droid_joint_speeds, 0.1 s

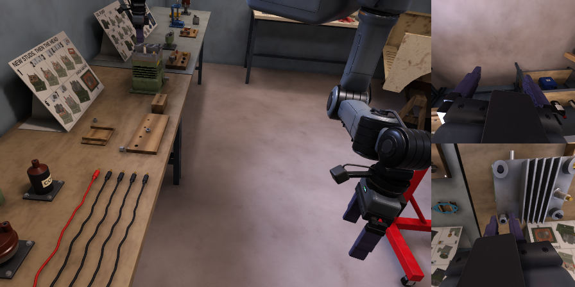R joints 39 107 -114 70 -19 32 -66, 10 -809 214, 0 0 -100, 66 75 0, 26. L joints -3 -2 31 113 19 -105 69, 361 441 192, 12 -4 -99, 87 48 9, 94. Torso joints 629. Base. Camera 880 488 673, -63 -54 -57, -69 72 8

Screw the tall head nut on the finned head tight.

[-0.34, -0.03, 0.15, 0.02, 0.23, 0.03, -0.95, 1.00, 0.00, 0.00, 0.00, 0.00, 0.00, 0.00, 0.00, 0.00, 0.000, 0.000, 0.000, 0.00]
